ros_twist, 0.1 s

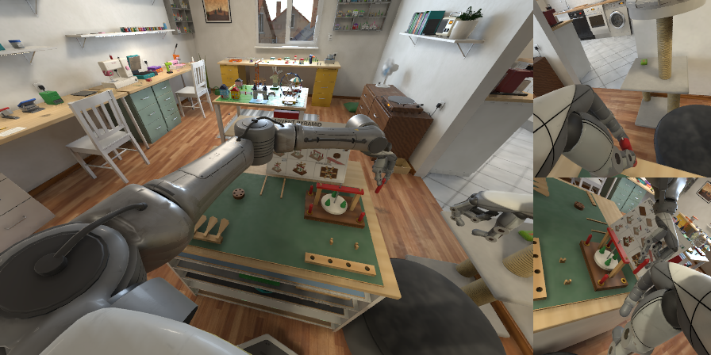R 603 -303 241, 0 0 -100, 52 85 0, 6, tips 17 35 123, 18 67 124, 7 47 80, -11 44 71. L 757 -113 204, -23 -26 -94, -80 61 2, 2, tips 16 -37 134, 17 -62 135, 7 -48 68, -12 -46 60. Base. Camera 131 37 648, 66 35 -66, 47 -88 0

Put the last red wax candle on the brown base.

right_twist: {linear: {x: 0.000, y: -0.003, z: -0.001}, angular: {x: 0.00, y: 0.00, z: 0.00}}
right_gripper: {position: 0.006}
right_thumb: {thumb_x: 0.000, thumb_y: 0.000, thumb_z: 0.000}
right_index: {index_x: 0.000, index_y: 0.000, index_z: 0.000}
right_middle: {middle_x: 0.000, middle_y: 0.000, middle_z: 0.000}
right_ring: {ring_x: 0.000, ring_y: 0.000, ring_z: 0.000}
left_twist: {linear: {x: 0.111, y: 0.151, z: -0.074}, angular: {x: 0.01, y: 0.00, z: 0.49}}
left_gripper: {position: 0.001}
left_thumb: {thumb_x: 0.000, thumb_y: 0.000, thumb_z: 0.000}
left_index: {index_x: 0.000, index_y: 0.000, index_z: 0.000}
left_middle: {middle_x: 0.000, middle_y: 0.000, middle_z: 0.000}
left_ring: {ring_x: 0.000, ring_y: 0.000, ring_z: 0.000}
cmd_vel: {linear: {x: 0.000, y: 0.000}, angular: {z: 0.00}}
